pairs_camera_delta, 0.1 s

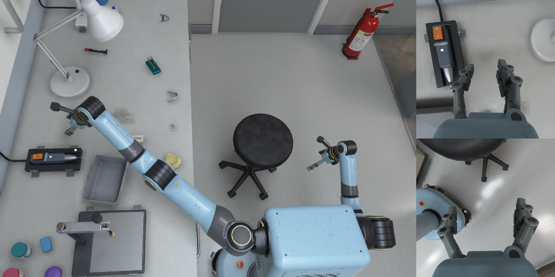R 545 120 1711, -35 34 88, 69 -54 48, 104. L -523 -49 1271, -62 21 76, 18 -90 39, 48. Camera 2143, 6 -46 -89

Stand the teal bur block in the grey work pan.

R: position x=+0 y=+0 z=+0 rotation rx=+0.0 ry=-0.1 rz=+0.0 | L: position x=+24 y=-44 z=+25 rotation rx=-0.1 ry=+0.8 rz=+6.3
